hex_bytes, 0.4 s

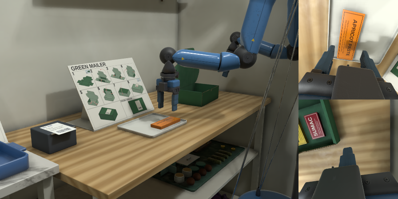R 454 293 1820, -20 97 16, 61 0 79, 0. L 80 352 1309, 0 100 1, -78 -1 63, 63. Base. Camera 1255, 0 24 97, 100 0 0

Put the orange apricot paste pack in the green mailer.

800800800800800800FFF85E7EA80B8147F681B43D800800800
